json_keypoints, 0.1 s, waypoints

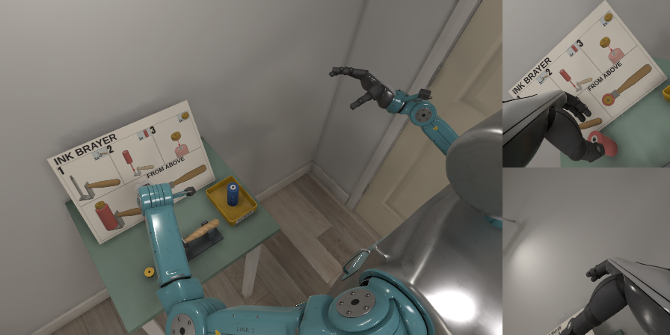R 466 -191 419, 30 95 4, 93 -30 19, 96, tips 15 -12 123, 21 106 124, 4 106 125. L 597 342 142, 0 -4 -100, -100 -6 0, 53, tips 16 -13 125, 24 -81 125, 6 -81 125. Base. Camera 77 450 976, 45 -40 -80, -60 -80 6
{"right": {"points": [430.0, -305.0, 414.1, 411.5, -173.2, 407.6, 519.9, -207.9, 430.0], "thumb": [15.0, -12.0, 123.1], "index": [21.2, 105.6, 124.3], "middle": [4.0, 106.3, 125.3]}, "left": {"points": [596.9, 346.9, 261.8, 560.4, 340.2, 142.0, 633.4, 344.3, 141.8], "thumb": [15.6, -12.5, 124.6], "index": [24.0, -80.5, 125.4], "middle": [6.0, -80.9, 125.5]}, "base": [0.0, 0.0, 0.000]}

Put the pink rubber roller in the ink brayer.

{"right": {"points": [429.6, -305.2, 414.8, 411.1, -173.4, 408.3, 519.5, -208.1, 430.7]}, "left": {"points": [601.0, 362.1, 249.8, 564.8, 361.9, 129.9, 637.0, 362.3, 129.8], "index": [24.0, -80.4, 125.4], "middle": [6.0, -81.4, 125.4]}, "base": [-0.4, 0.7, 0.000]}
